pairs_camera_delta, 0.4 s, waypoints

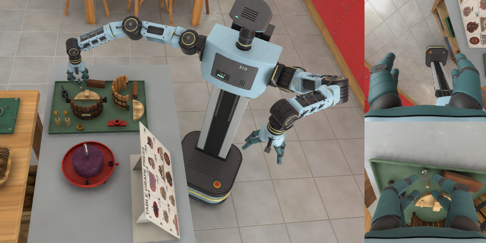R -544 -219 1850, -11 61 79, 97 -12 23, 26, tips 19 -21 131, 19 21 131, -19 21 131, -19 -21 131. L 295 105 1277, -11 60 79, -91 -38 16, 112, tips 19 66 131, 19 -66 131, -19 -66 131, -19 66 131. Base. Camera 1453, 11 -60 -79

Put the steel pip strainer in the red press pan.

R: position x=-1 y=+5 z=+7 rotation rx=+0.1 ry=+0.1 rz=-0.1 grip=+1 thumb thumb_x=+0 thumb_y=+0 thumb_z=+0 index index_x=+0 index_y=+0 index_z=+0 middle middle_x=+0 middle_y=-1 middle_z=+0 ring ring_x=+0 ring_y=+0 ring_z=+0 | L: position x=+0 y=+0 z=+0 rotation rx=+0.0 ry=-0.1 rz=+0.1 | base forward=+0 left=+0 turn_left=+0.0
